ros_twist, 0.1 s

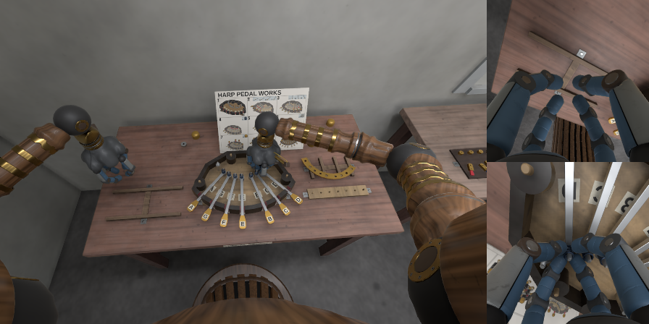R 596 -123 86, 0 -1 -100, 6 100 -1, 12, tips 0 -16 179, 21 0 177, 1 16 179, -15 0 179. L 552 423 197, 0 0 -100, 96 -29 0, 27, tips 0 23 179, 23 0 179, 0 -23 178, -24 0 179. Base. Head -4 58. Camera 105 -3 934, 52 -4 -85, -8 -100 0

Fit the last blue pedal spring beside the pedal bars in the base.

right_twist: {linear: {x: 0.000, y: 0.000, z: 0.000}, angular: {x: 0.00, y: 0.00, z: 0.00}}
right_gripper: {position: 0.000}
right_thumb: {thumb_x: -0.010, thumb_y: -0.028, thumb_z: 0.012}
right_index: {index_x: 0.000, index_y: 0.000, index_z: 0.000}
right_middle: {middle_x: 0.000, middle_y: 0.029, middle_z: 0.019}
right_ring: {ring_x: 0.000, ring_y: 0.000, ring_z: 0.000}
left_twist: {linear: {x: 0.000, y: 0.000, z: 0.000}, angular: {x: 0.00, y: 0.00, z: 0.00}}
left_gripper: {position: 0.028}
left_thumb: {thumb_x: 0.000, thumb_y: 0.000, thumb_z: 0.000}
left_index: {index_x: 0.000, index_y: 0.000, index_z: 0.000}
left_middle: {middle_x: 0.000, middle_y: 0.000, middle_z: 0.000}
left_ring: {ring_x: 0.000, ring_y: 0.000, ring_z: 0.000}
cmd_vel: {linear: {x: 0.000, y: 0.000}, angular: {z: 0.00}}
head: {pan: 0.00, tilt: 0.00}
